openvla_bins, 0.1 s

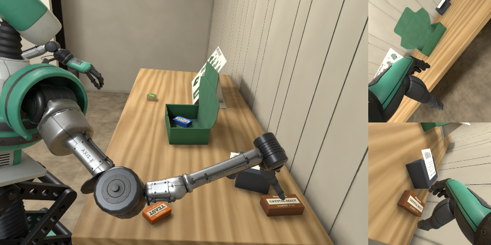R 256 173 774, 46 78 43, -6 -45 89, 80, tips 15 -1 124, 21 94 126, 4 94 125, -12 95 122, -28 96 107. L -439 -166 1259, 17 80 58, -96 1 27, 95, tips 15 9 124, 21 -100 126, 4 -103 125, -12 -103 122, -27 -100 105. Base. Camera 589, 9 -89 -44

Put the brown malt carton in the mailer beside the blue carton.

132 129 131 128 126 127 212 128 128 128 128 128 128 128 128 128 128 128 128 128 128 128 128 128 128 128 128 128 252 128 128 128 128 128 128 128 128 128 128 128 128 128 128 128 128 128 128
